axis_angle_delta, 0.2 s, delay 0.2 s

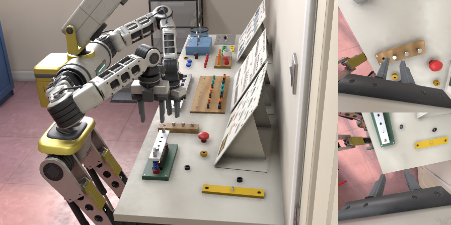R 369 -290 290, 0 0 -100, 100 2 0, 51. L 345 156 81, 0 0 -100, 88 -48 0, 30. Base. Camera 709 -1606 986, -19 87 -45, 98 19 -5

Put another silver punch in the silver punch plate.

right position: 0.0 0.0 0.0
left position: 0.0 0.0 -1.5; rotation: 0.58 -0.81 -0.07 0.3
base: 0.0 0.0 0.0
